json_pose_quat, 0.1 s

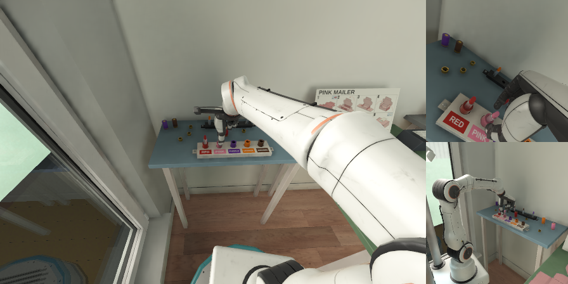R 539 204 73, -2 3 -100, 98 18 -1, 21, tips 21 37 177, 22 96 178, 9 62 103, -14 58 90, -30 55 84. Base. Camera 23 168 515, 73 10 -67, 13 -99 0
{"arm": {"position": [0.539, 0.204, 0.073], "rotation": [0.016, -0.639, -0.769, -0.005], "gripper": 0.021, "thumb": [0.021, 0.037, 0.177], "index": [0.022, 0.096, 0.178], "middle": [0.009, 0.062, 0.103], "ring": [-0.014, 0.058, 0.090], "little": [-0.030, 0.055, 0.084]}, "base": [0.000, 0.000, 0.000]}

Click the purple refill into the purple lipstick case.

{"arm": {"position": [0.539, 0.205, 0.099], "gripper": 0.020, "index": [0.022, 0.095, 0.178], "middle": [0.009, 0.062, 0.105], "ring": [-0.014, 0.058, 0.092]}}
